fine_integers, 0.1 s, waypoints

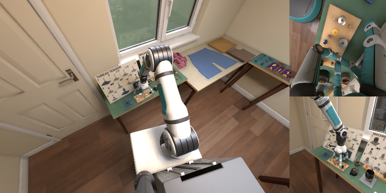R 619 29 56, 0 0 -100, 98 -21 0, 14, tips 0 -15 133, 99 -32 140, 9 12 133, -9 12 133, -99 -32 140. Camera 12 169 906, 53 -13 -84, -24 -97 0
61871,2927,5595,24401,19724,11,1396,0,-1457,13256,9926,-3208,14004,895,1246,13254,-877,1219,13267,-9912,-3235,13981

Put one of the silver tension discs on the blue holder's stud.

60538,6544,7947,22685,21727,-45,0,0,-1322,13105,9852,-3216,13994,747,1073,13096,-725,1009,13101,-9801,-3174,14033
